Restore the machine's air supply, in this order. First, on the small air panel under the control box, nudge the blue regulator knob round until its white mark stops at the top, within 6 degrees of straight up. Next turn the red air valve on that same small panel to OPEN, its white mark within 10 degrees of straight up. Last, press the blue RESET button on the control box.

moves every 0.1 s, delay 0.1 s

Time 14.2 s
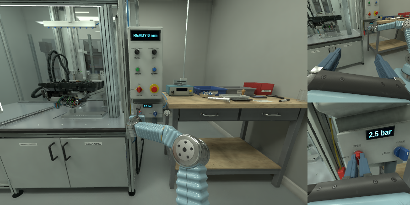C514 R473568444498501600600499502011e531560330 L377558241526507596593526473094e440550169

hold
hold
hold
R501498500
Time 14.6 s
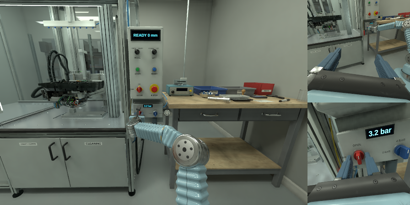C514 R473568444499500600600499501036e531560330 L377557241526507596593526473094e440550169

hold
hold
hold
R501498493
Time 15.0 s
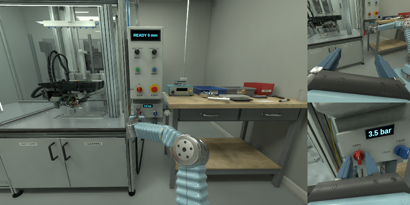C514 R473568444499500600600499501036e531561330 L377557241526507596593526473094e440550169

R501496484
R503490471
R506483463501500500496
R510472459502500499500
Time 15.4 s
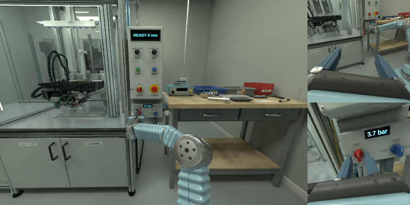C514 R474567438499500600600499501036e532557325 L377557241526507596593526473094e440550169

R513463462504500499493
R516455466506500498500
R518451472507500497494
R519449478507500497500
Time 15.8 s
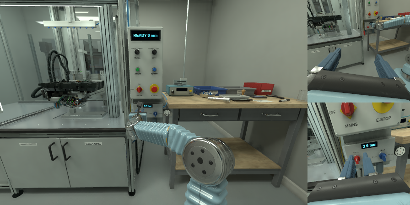C514 R478553422499493600600498501025e534548306 L377558241526507596593526473094e440550169

R519447484508499497493e497491467
R519445488508499497500e496494473
R519445492508500497496e497497482
R519444497509500497500
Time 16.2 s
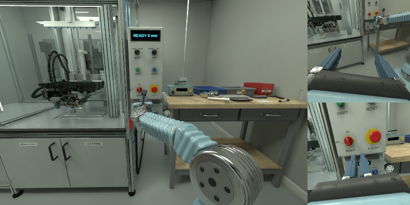C514 R486532415497483598600493502012e534544292 L377558241526507596593526473094e440550169

R520444502509499497494
R520445508508499498500
R518447513507500498500
R515450521506500498500
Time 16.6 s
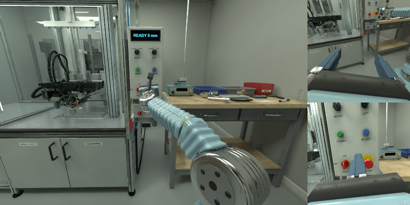C514 R494509416495471596599489502000e534544291 L377558241526507596593526473094e440550169

R513457527
R510468528502500500500
R507479525
R503488520
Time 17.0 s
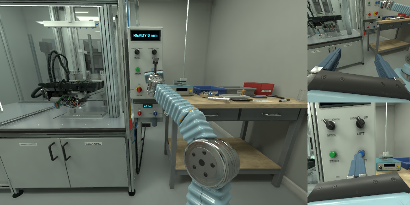C514 R499491426495467594599487501000e534549308 L377558241526507596593526473094e440550169

R502493516
R501496509
hold
hold
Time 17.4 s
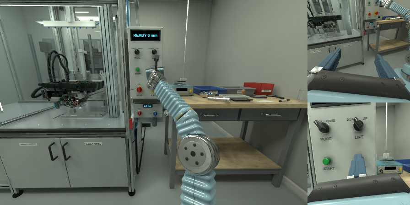C514 R500488432495466594599487501000e532553319 L377558241526507596593526473094e440550169

hold
R500499501
R500499503
R500498504
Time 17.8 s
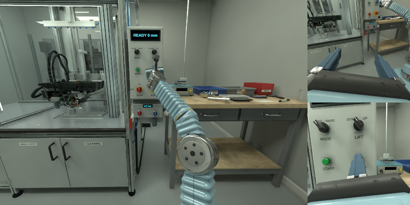C514 R500488433495466594599487501000e532554319 L377557241526507596593526473094e440550169

R501498504
R501498504
R501498504
R500498504
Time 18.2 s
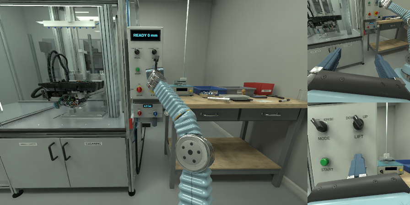C514 R500488435495466594599487501000e531555322 L377557241526507596593526473094e440550169

R500498504
R500499504
R501499502
hold
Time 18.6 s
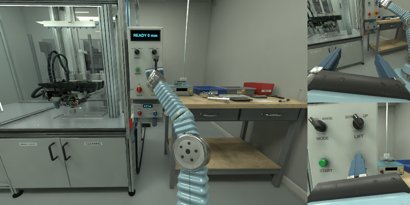C514 R500488436495466594599487500000e530556324 L377557241526507596593526473094e440550169

hold
R501499496
R501499488501500500540
R501501474501500500540
R500505462500500500540
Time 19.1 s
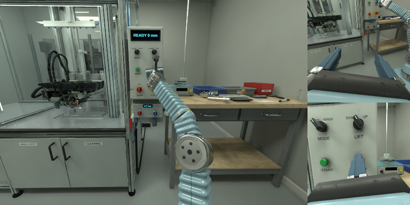C514 R500488434495466594599487500004e531555321 L377558241526507596593526473094e440550169

R500513454500500500540
R500522455499500500540
R501528460499500500540
R502529468499500500532
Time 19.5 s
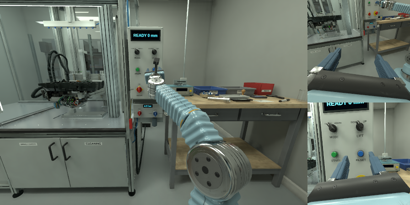C514 R499493417495465593599486500062e534545296 L377558241526507596593526473094e440550169

R502523479
R502515487499500501500e499498481
R501506495
hold
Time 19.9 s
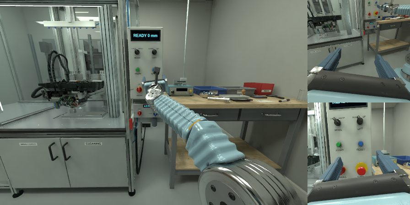C514 R500503407495465594599486501094e534543281 L377558241526507596593526473094e440550169

R501499500
hold
hold
hold
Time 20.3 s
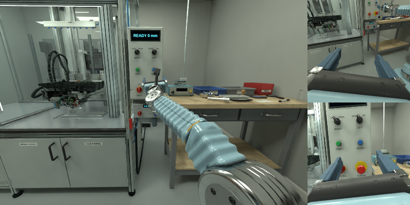C514 R500504407495466594599487501094e534543281 L377558241526507596593526473094e440550169

hold
hold
hold
hold
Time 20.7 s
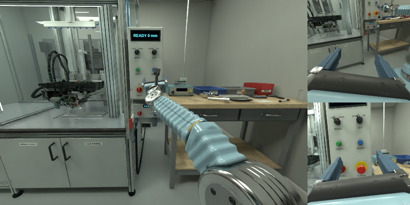C514 R500504407495466594599487501094e534543281 L377558241526507596593526473094e440550169

done
